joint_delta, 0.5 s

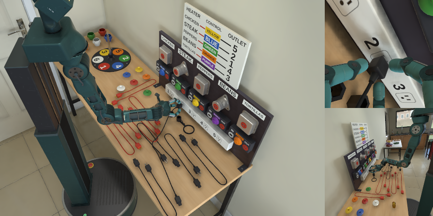R joints -5 7 83 52 -74 5, 558 184 82, 79 48 -38, 61 -64 47, 36, tips 0 -27 152, 22 13 152, -23 13 153. Torso joints 737. Base. Camera 362 -954 1308, 6 68 -73, 100 -8 1

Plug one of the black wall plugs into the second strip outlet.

R509485511505493495493t500503501i498499500m502499500 B500500500
